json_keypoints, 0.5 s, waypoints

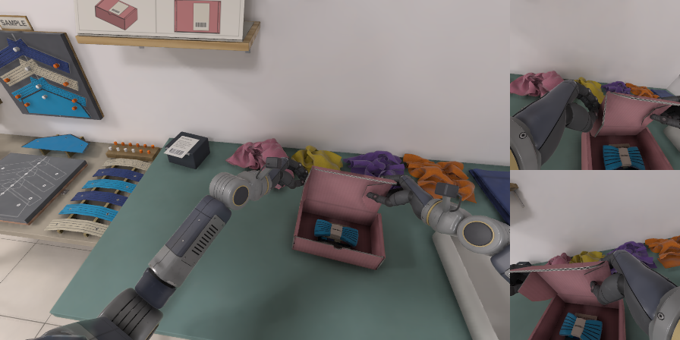R 590 -219 947, 28 77 -57, 96 -25 13, 2, tips 13 43 119, 22 60 123, 5 60 123, -10 42 59, -22 41 53. L 608 -56 947, 13 -82 -56, -99 -8 -13, 0, tips 15 -51 116, 21 -59 122, 5 -58 121, -10 -41 59, -21 -40 53. Base. Head 8 42. Camera 117 10 1421, 74 10 -67, 14 -99 0
{"right": {"points": [555.6, -312.0, 1015.2, 579.0, -216.2, 946.0, 600.1, -221.8, 948.9], "thumb": [13.3, 43.0, 119.0], "index": [21.6, 60.0, 123.5], "middle": [4.9, 60.0, 122.6], "ring": [-9.7, 42.1, 58.7], "little": [-21.5, 40.7, 53.0]}, "left": {"points": [591.8, 42.1, 1013.6, 598.0, -56.9, 945.3, 617.8, -55.3, 947.8], "thumb": [14.7, -50.9, 115.8], "index": [21.4, -58.7, 121.8], "middle": [5.4, -57.5, 121.4], "ring": [-9.8, -40.8, 58.5], "little": [-21.2, -40.0, 53.3]}, "base": [0.0, 0.0, 0.000], "head": [0.140, 0.732]}

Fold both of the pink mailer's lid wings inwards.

{"right": {"points": [555.0, -294.3, 1010.4, 579.0, -198.0, 942.3, 598.2, -202.5, 945.6], "thumb": [19.3, 66.9, 106.5], "index": [20.8, 44.9, 117.5], "middle": [5.0, 46.4, 116.7], "ring": [-10.2, 42.7, 56.7], "little": [-21.3, 40.8, 52.2]}, "left": {"points": [583.9, 28.0, 1010.0, 589.6, -71.1, 941.8, 609.4, -70.1, 944.9], "thumb": [17.6, -57.8, 112.5], "index": [21.2, -52.9, 120.8], "middle": [5.5, -52.7, 119.1], "ring": [-9.8, -41.6, 57.8], "little": [-21.0, -40.4, 52.9]}, "head": [0.139, 0.731]}
